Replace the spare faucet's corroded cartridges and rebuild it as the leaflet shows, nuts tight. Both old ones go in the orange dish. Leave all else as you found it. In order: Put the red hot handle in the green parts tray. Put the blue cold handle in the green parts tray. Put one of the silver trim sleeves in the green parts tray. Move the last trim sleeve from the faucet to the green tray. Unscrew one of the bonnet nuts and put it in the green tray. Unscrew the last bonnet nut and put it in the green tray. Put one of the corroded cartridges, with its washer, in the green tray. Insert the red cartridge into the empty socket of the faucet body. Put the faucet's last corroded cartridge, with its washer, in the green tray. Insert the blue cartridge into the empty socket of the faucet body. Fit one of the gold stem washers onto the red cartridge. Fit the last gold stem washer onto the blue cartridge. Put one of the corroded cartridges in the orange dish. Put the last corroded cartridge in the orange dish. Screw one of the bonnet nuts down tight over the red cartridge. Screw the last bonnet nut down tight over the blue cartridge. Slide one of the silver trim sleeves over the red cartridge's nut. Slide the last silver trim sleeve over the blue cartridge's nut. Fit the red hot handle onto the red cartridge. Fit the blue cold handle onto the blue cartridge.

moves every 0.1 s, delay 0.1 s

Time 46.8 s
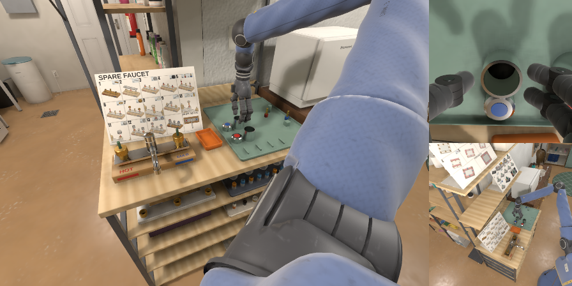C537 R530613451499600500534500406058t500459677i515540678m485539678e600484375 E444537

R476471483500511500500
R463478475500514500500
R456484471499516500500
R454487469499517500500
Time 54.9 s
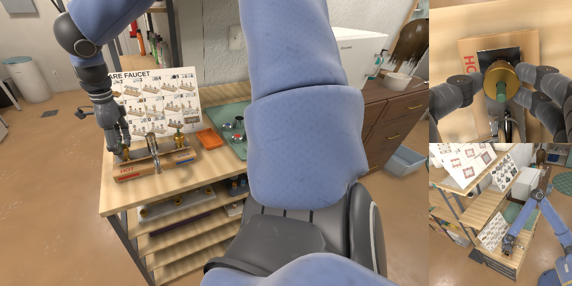C537 R420604379500600500479500598032t500471677i515526678m485526678e515458379 E444537

R500499499500533500500t500497500i500504500m500503500e511532529
R501499499500544500500t500495500i500506500m500506500
R500498498500549500500t500497500m500505500e503515512
R499498498500549500500
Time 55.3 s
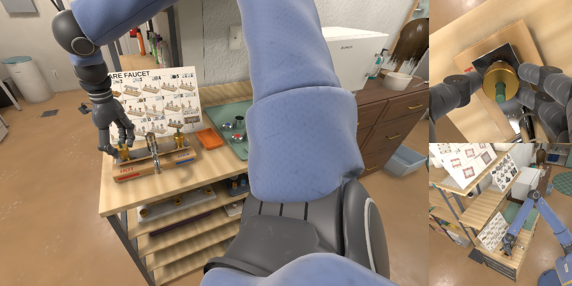C537 R420604379500600500524500597040t500467677i515530678m485530678e519469388 E444537

R500499499500549500500
R500499499500549500500i500501500e501512509
R501499499500550500500
R500499499500549500500e502512509
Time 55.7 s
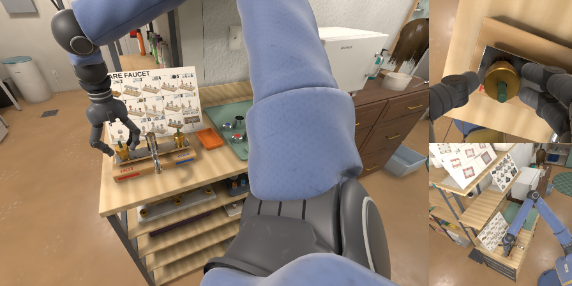C537 R420603379500600500583500555045t500465677i515533678m485533678e520473392 E444537

R500498498500549500500
R500499499500549500500
R500499499500550500500e501512508
R501499499500549500500
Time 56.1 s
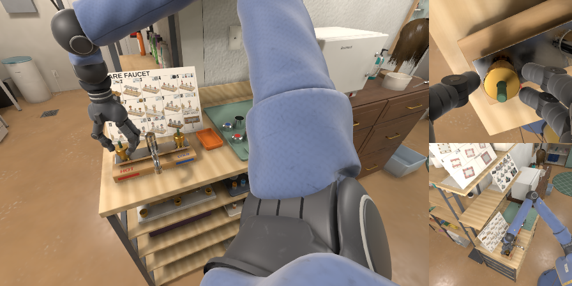C537 R419603379500600500599500485046t500465677i515533678m485533678e521476394 E444537

R501498499499549500500e502512508
R501498498499550500500
R501499499500549499500e501511507
R500499499500549499500
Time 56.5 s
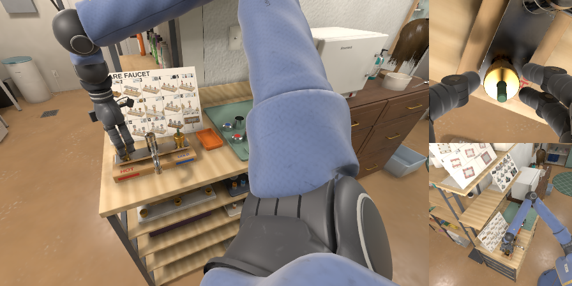C537 R420604379500600499563500422046t500465677i515533678m485533678e522481397 E444537

R500499499500549500500
R501498498500548500500e502510506
R501498498500547500500
R500499499500547500500e501511506
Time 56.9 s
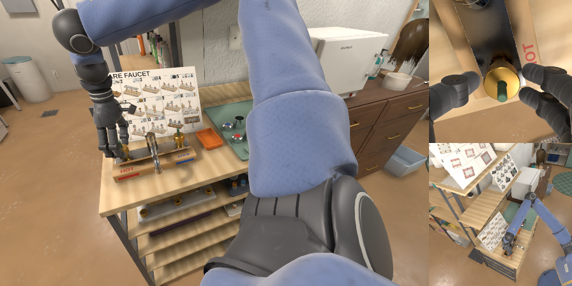C537 R420603379500600500495500400046t500465677i515533678m485533678e523484399 E444537

R500498499500547500500
R501499498500548500500
R501499498500547500500e501509506
R501499498500547500500
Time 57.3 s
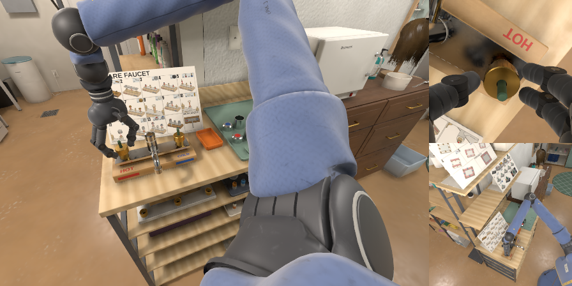C537 R420603379500600500431500428046t500465677i515533678m485533678e523486400 E444537

R500499498500547500500e502510506
R500498498500546500500
R500498498499547500500
R500498498500547500500e501509505
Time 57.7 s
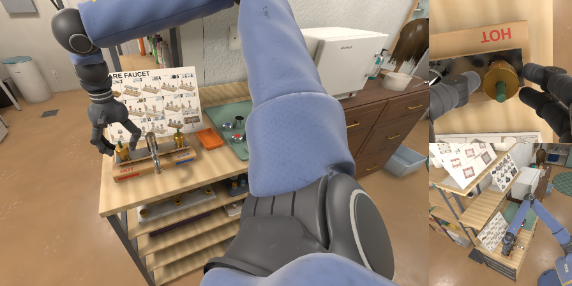C537 R420604379500600500401500490046t500465677i515533678m485533678e523489402 E444537

R500499498500547500500
R500499499500544500500
R500498499500528500500
hold
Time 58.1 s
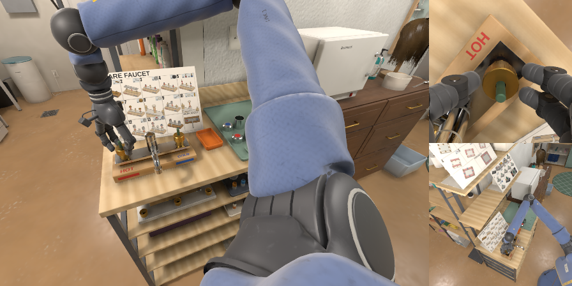C537 R420604379500600500417500555046t500465677i515533678m485533678e523491403 E444537

R501499498500501500500
hold
Rt500504500i500496500m500496500
R500498499500499500500t500505500i500495500m500495500
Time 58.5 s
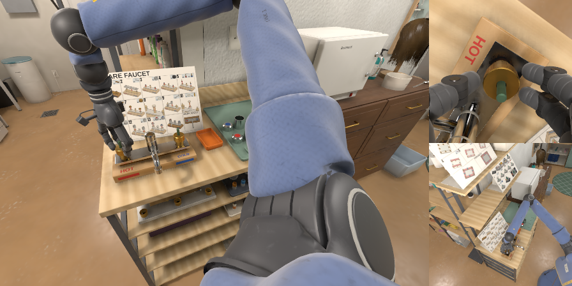C537 R420604379500600500422500563045t500465677i515533678m485533678e523492403 E444537

R500498499500498500500t500505500i500495500m500495500e501496498
R500498498500498500500t500505500i500495500m500495500e500492496
R500498498500498500500t500500499i500495500m500495500e500492496
R500499499500498500500t500499500i500495500m500495500e500496498
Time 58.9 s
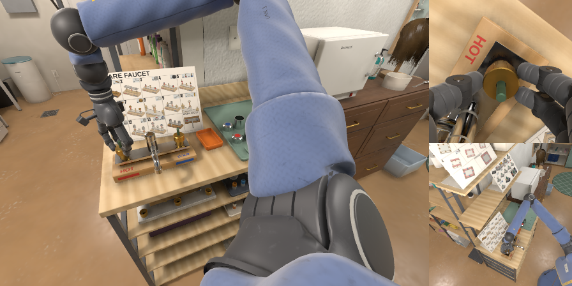C537 R420603379500600500420500561035t500470677i515527678m485527678e523489402 E444537

R500499499500496500500t500502500i500499500m500499500e501500500
R500498498500487500500t500508498i500497499m500497499e502501501
R501498498501477500500t500514496i500493498m500494498
R500498499501465500500
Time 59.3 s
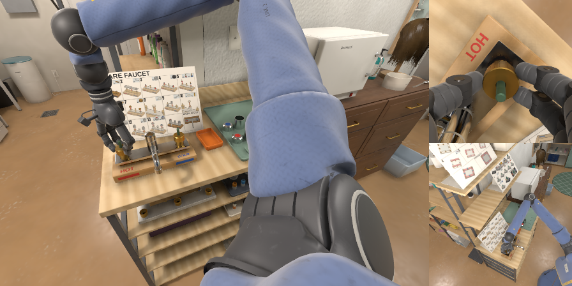C537 R420604379500600500413500549033t500470677i515526678m485525678e523488401 E444537

R500498499500457500500t500513496i500491497m500492497
R500498499500453500500t500514496i500490497m500491497e502498499
R500498499500452500500t500515496m500490497
R500498499500452500500t500515495
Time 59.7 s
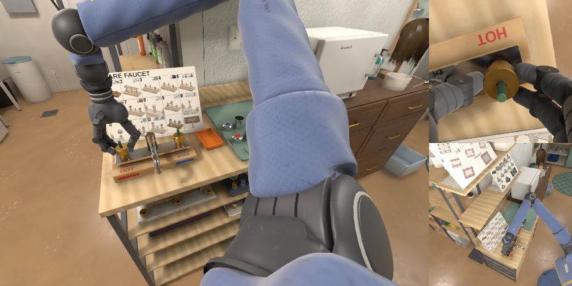C537 R420604379500600500401500487031t500472676i515525678m485525678e523485399 E444537

R500498498500452500500e500496498
R500498498501452500500i500489496
R500498499501453500500e500502501
R500498498500454500500
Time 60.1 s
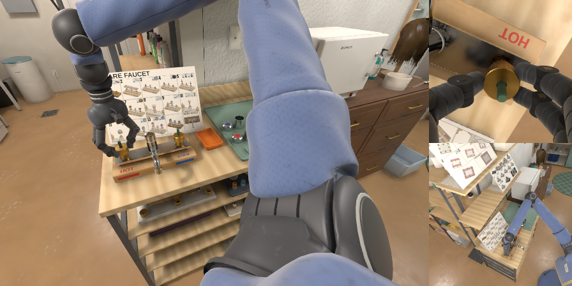C537 R420604379500600500427500431030t500472676i515525678m485525678e522482398 E444537

R500498498500454500500e501501501
R500498498500453500500
R500498498500452500500
R500498498501452500500e499495497
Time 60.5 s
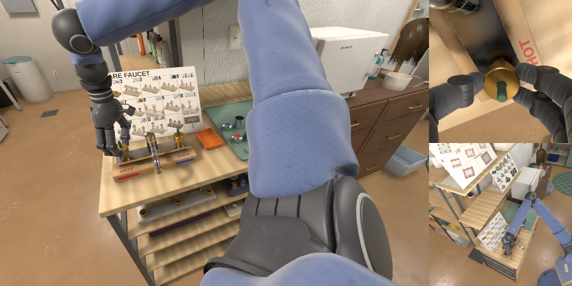C537 R420604379500600499498499400030t500472676i515525678m485525678e522481397 E444537

R500498498501453500500
R500498498500452500500
R500498498500452500500e499495497
R500498498500452500500
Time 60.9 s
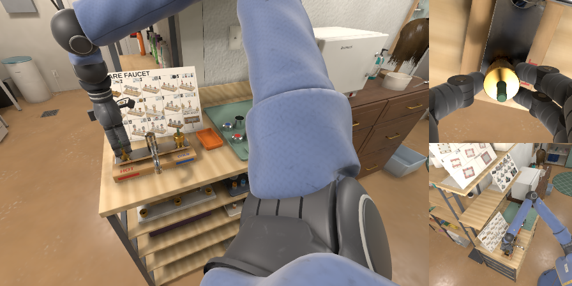C537 R420603379500600500564499423030t500472676i515525678m485525678e521477395 E444537

R501498499500452500500
R500498498500452501500e500494496
R501498498501452501500
R501498499501452500500e498494495
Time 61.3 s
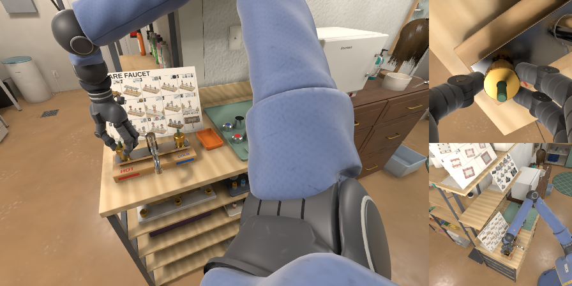C537 R420604379500600499599500484030t500472676i515525678m485525678e520474392 E444537

R500498499500453500500
R500498499500452500500
R500498499501452500500e498493495
R500498499501453500500
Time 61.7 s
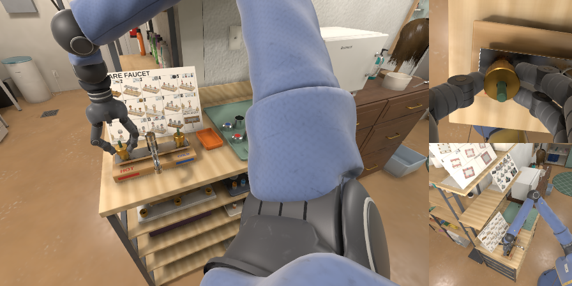C537 R420603379501600500585500553030t500472676i515525678m485525678e519470389 E444537

R500498499500453500500
R500498499500452501500
R500498499500452501500e499494495
R500498499500451500500
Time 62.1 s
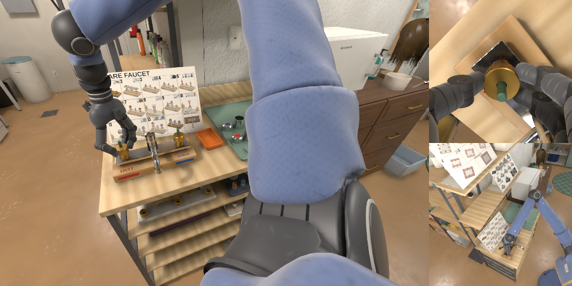C537 R420603379500600500538500593030t500472676i515525678m485525678e518465386 E444537

R500498499500455500500
R500498499500473500500
hold
R500498499500499501500
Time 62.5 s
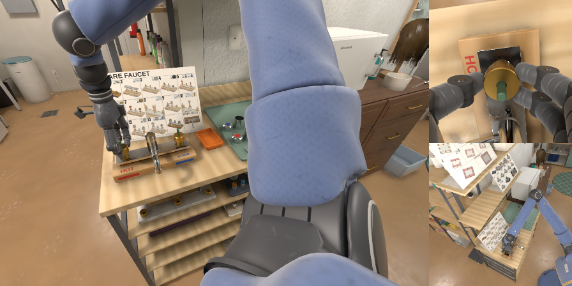C537 R420603379501600500479500598030t500472676i515525678m485525678e517462382 E444537

Re502505505
hold
hold
R499498499501501500500t500510497i500493498m500493498e500507505
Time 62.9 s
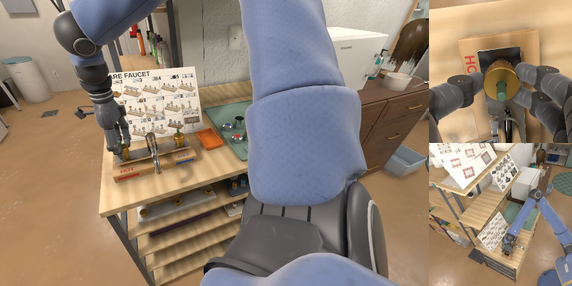C537 R420604379500600500478500598030t500472676i515525678m485525678e518462383 E444537

R499498499500503500500t500503499i500498499m500498499e502511509
R500498499500509500500t500499500i500501500m500501500e502510508
R499498499500518500500t500498500i500502500m500502500
R499498498500532500500t500497500i500504500m500504500
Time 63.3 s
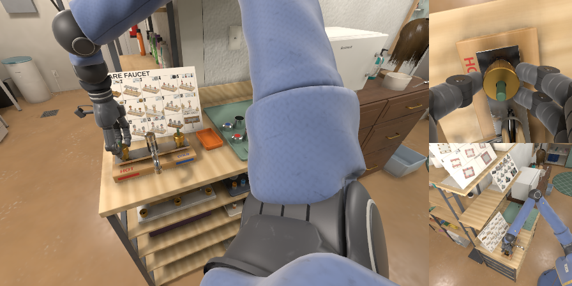C537 R420603379500600500488500599033t500470677i515526678m485526678e518465385 E444537

R500498499500544500500t500496500i500505500m500505500
R501499499500549500500t500496500i500506500m500506500e503513511
R500499498500549500500
R500499499500549500500t500499500e502513511
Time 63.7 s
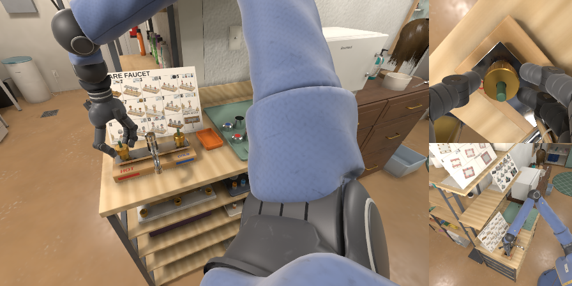C537 R420603379500600500550500587044t500466677i515532678m485532678e519468388 E444537

R500498499500549500500
R501499499500550500500
R500499498500549500500e501513509
R500499498500549500500
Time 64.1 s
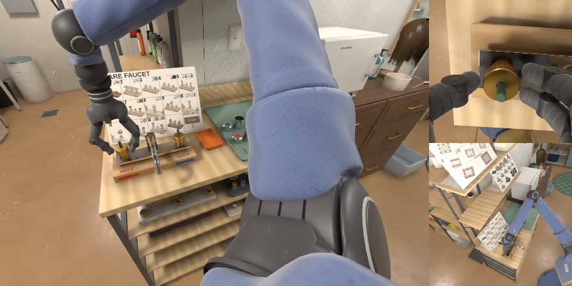C537 R420603379500600500595500530046t500465677i515533678m485534678e520472391 E444537

R500498499500549500500
R501498499500550500500e501512508
R500499499500549500500
R500499499500549500500
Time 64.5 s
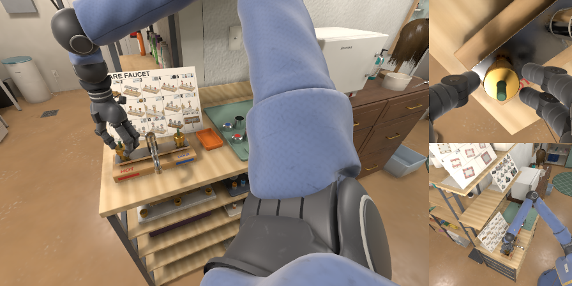C537 R420603379500600500591500458046t500465677i515533678m485534678e521476394 E444537

R501498499500549500500e502511507
R501498498500550500500
R501499499499550500500
R500499499499549500500e501512507
